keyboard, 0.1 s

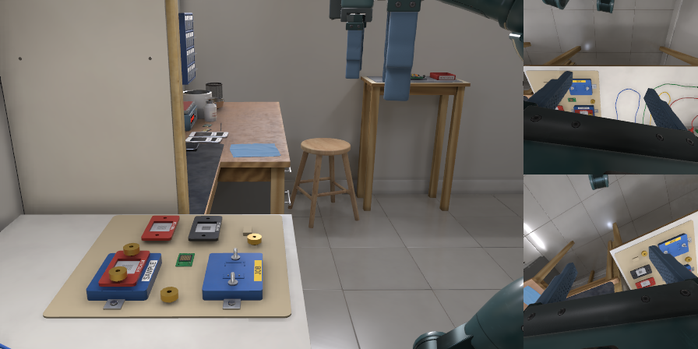R 156 87 815, 0 100 0, -22 0 -97, 110. L 131 61 473, 0 100 0, -22 0 -97, 110. Base. Camera 376, 0 32 95, 100 0 0

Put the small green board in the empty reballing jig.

B 11 11 0.5
